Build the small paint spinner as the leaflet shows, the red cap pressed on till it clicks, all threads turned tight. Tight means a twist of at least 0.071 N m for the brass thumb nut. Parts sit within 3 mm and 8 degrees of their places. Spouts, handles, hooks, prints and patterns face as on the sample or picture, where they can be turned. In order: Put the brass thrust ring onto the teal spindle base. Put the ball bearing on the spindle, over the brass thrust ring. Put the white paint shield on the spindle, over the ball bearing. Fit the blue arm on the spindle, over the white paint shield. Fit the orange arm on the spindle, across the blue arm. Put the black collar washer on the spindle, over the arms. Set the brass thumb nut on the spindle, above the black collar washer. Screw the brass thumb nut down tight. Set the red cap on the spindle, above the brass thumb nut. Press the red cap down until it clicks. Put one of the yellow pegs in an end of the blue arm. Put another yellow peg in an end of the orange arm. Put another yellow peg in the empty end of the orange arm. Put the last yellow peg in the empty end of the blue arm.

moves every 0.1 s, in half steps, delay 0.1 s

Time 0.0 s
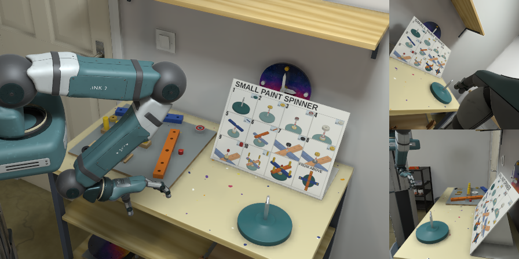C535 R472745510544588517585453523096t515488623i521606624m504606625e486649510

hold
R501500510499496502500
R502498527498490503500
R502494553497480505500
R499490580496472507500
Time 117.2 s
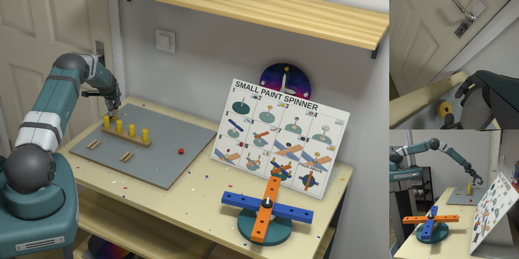C535 R426776667500600500513500599022t517521606i517573607m506544574e416673566

R500536500
R501532498
R501518498
hold
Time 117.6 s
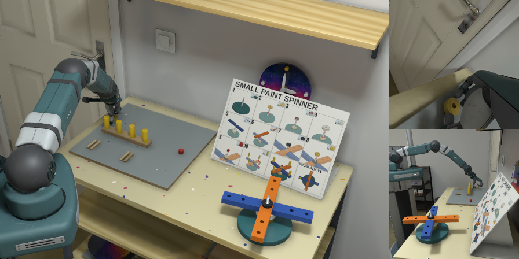C535 R426782667500600500513500599022t517521606i517573607m506544574e416677567

R500500500
hold
Rt500505500i500495500
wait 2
Rt500502500i500495500
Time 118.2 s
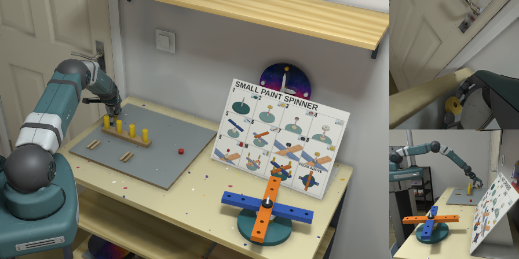C535 R426782667500600500513500599017t517525606i517569607m506544574e416677567

Rt500498500i500499500
Rt500500499i501497499m500500498
Rt500504498i501496498m500500497
Rm500500497
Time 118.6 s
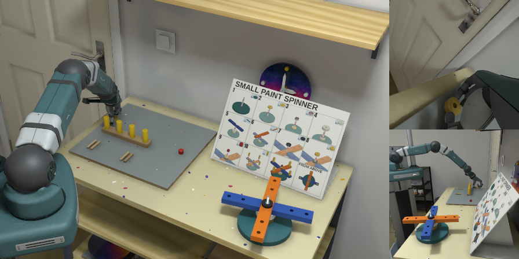C535 R426782667500600500513500599017t517524606i517567607m507544573e416677567

Rt501506499i501495499m500500497
Ri501494498m500500497
R500496500m500500497
R501482498m500500497
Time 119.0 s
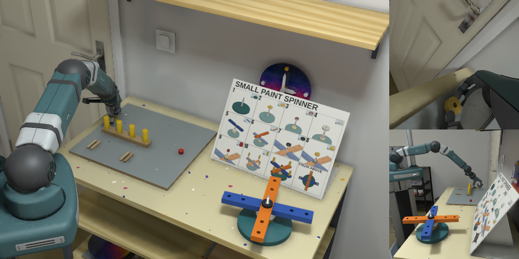C535 R426782667500600500513500599015t517525606i518567608m507544569e416677567

R505464496m500500497
R520440484500504500500
R535428470500506500500m500500497
R555426454500510500500
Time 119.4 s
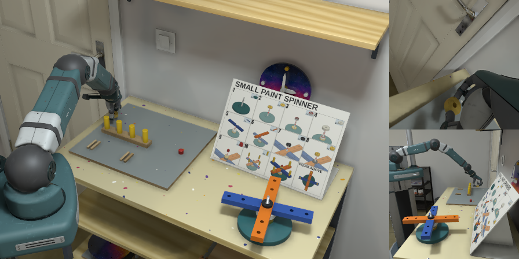C535 R428773665500600500515500599015t518525607i518567608m507544566e418667564

R567438443500512500500
R576448437499514502500m500501498
R580458433497516501500
R584464427497516501500
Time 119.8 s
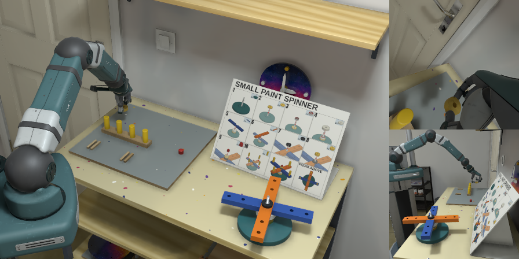C535 R442761654500600501524499597015t518525607i518567608m507545563e424652556

R584468427500516500500
R585472426500518500500
R585476426500518500500
R585480426498518499500
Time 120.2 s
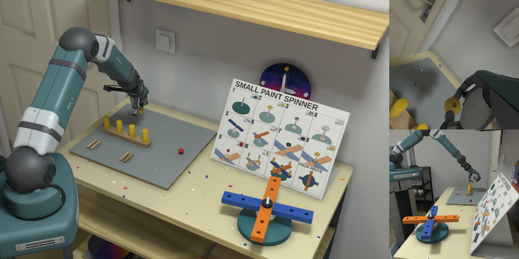C535 R459755639500600501536499593015t518525607i518567608m507545563e430642547

R584482423498518499500
R582482422498518499500
R582484422500520500500
R583486420500520500500
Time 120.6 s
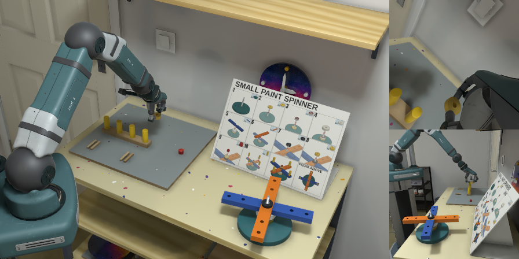C535 R476751623500600501548499588015t518525607i518567608m507545563e436636539

R585488419497520501500
R583488417497520501500
R581490416500522500500
R580490418500522500500
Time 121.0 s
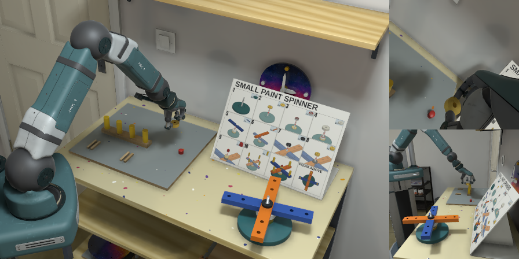C535 R492749606500600500560500580015t518525607i518567608m507545563e441633531

R579492415500522500500
R581494416498522499500
R579494415498520499500
R578496414498520499500
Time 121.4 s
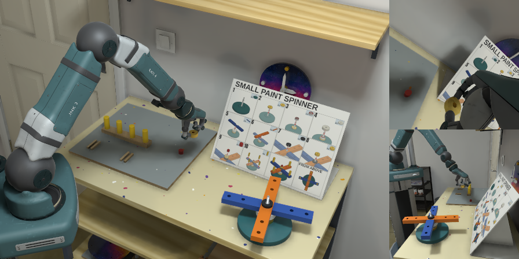C535 R508747590500600500572500569015t518525607i518567608m507545563e447631523

R576496413500522500500
R577498412500522500500
R575498410500522500500
R574500409500522500500
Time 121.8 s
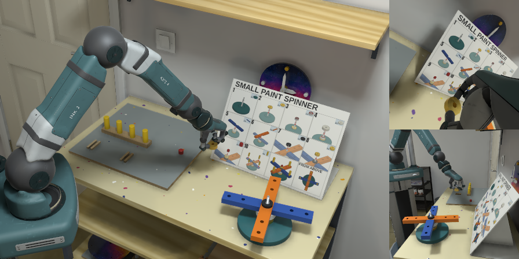C535 R524747572500600500582500557015t518525607i518567608m507545563e452631516

R574500409500522500500
R574500409498520499500
R574502409499520497500
R572504408499520497500
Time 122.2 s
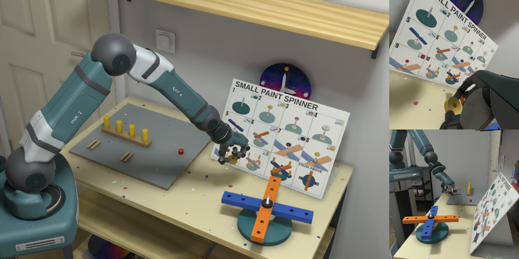C535 R539747554500600500590500544015t518525607i518567608m507545563e459633509

R570506407500520500500
R569510409500520500500
R564514413500518500500
R551516430498514499500
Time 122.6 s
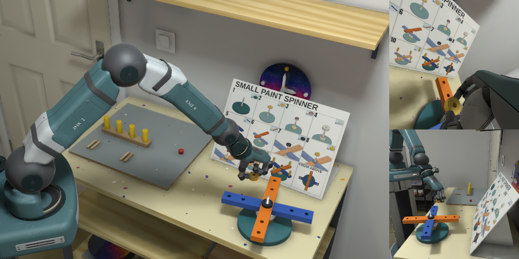C535 R553749536500600500595500530015t518525607i518567608m507545563e466637503

R534518450498510499500
R517512473
hold
hold
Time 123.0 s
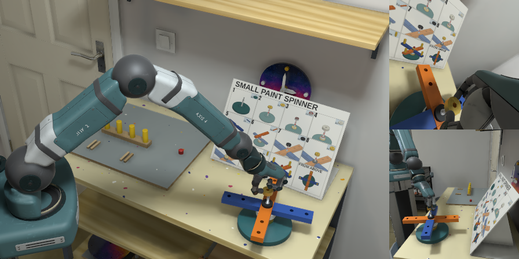C535 R559752528500600500597500525015t518525607i518567608m507545563e469640501

hold
R501502498498498503500
R503506499497498505500
R503512499497498505500
